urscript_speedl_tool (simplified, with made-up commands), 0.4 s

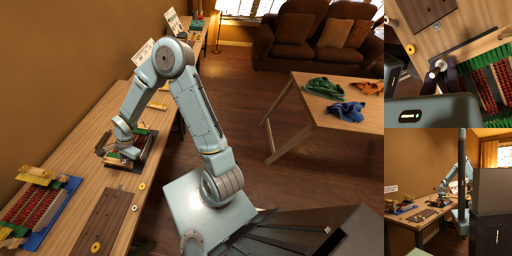R -320 575 228, -23 84 -49, -90 0 44, 19. Camera 1466, 0 81 59, 100 0 0

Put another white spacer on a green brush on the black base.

speedl(in_tool([-0.002, 0.000, 0.002, 0.00, 0.01, 0.00]), a=5)
rq_move(153)
